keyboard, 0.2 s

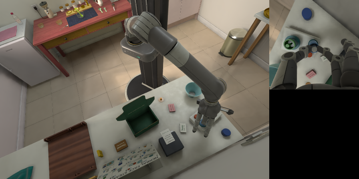R 306 826 279, 12 98 -17, -60 -6 -80, 13, tips 0 -19 175, 30 94 176, 0 17 178, -30 101 174. Base. Camera 951, -13 84 53, 99 15 0

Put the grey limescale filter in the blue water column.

> r5 s1 x13 thumb 0 -11 5 middle 0 19 8 ring 0 -5 5
